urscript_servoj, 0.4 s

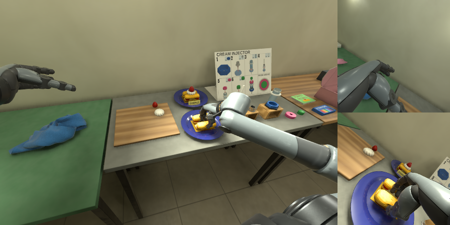R joints -17 73 6 130 42 -61 48, 502 -392 50, 9 -1 -100, 98 -15 9, 34, tips 16 22 124, 26 72 125, 6 72 125, -13 40 67. L joints 48 69 -12 121 -123 70 -75, 574 112 331, 49 -70 -52, -84 -55 -5, 96, tips 17 13 122, 29 -106 123, 6 -107 125, -18 -107 121. Torso joints 588. Base. Head -23 39. Camera 129 -34 503, 71 -31 -63, -40 -92 0
servoj([-0.2910, 1.2822, 0.1059, 2.2771, 0.7290, -1.0688, 0.8392]) # right
rq_move(165) # right
set_thumb([0.016, 0.022, 0.124]) # right
set_index([0.026, 0.072, 0.125]) # right
set_middle([0.006, 0.072, 0.125]) # right
set_ring([-0.013, 0.040, 0.067]) # right
servoj([0.8336, 1.2083, -0.2143, 2.1068, -2.1527, 1.2201, -1.3024]) # left
rq_move(0) # left
set_thumb([0.017, 0.013, 0.122]) # left
set_index([0.029, -0.106, 0.123]) # left
set_middle([0.006, -0.107, 0.125]) # left
set_ring([-0.018, -0.107, 0.121]) # left
set_torso([0.588])
set_base([0.000, 0.000, 0.0000])
set_head([-0.4063, 0.6826])

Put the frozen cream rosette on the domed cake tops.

servoj([-0.4220, 1.1183, 0.1248, 2.3341, 0.4074, -0.9122, 0.8777]) # right
rq_move(164) # right
set_thumb([0.017, 0.021, 0.124]) # right
set_base([0.000, 0.000, 0.0001])
